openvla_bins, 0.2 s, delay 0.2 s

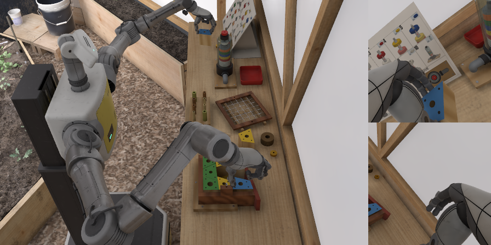R 179 161 1161, 7 72 69, 95 -27 19, 66, tips 12 10 134, 25 92 135, 7 92 135, -11 43 71. L 115 -497 2175, 8 72 69, -99 11 0, 52, tips 12 -12 134, 26 -81 135, 7 -79 135, -11 -46 61. Base. Camera 1268, -7 -72 -69

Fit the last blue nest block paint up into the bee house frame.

128 128 128 128 128 128 162 128 128 128 128 128 128 128 128 128 128 128 128 126 102 104 128 128 128 92 128 128 128 128 128 128 128 128 128 128 128 128 128 128 128
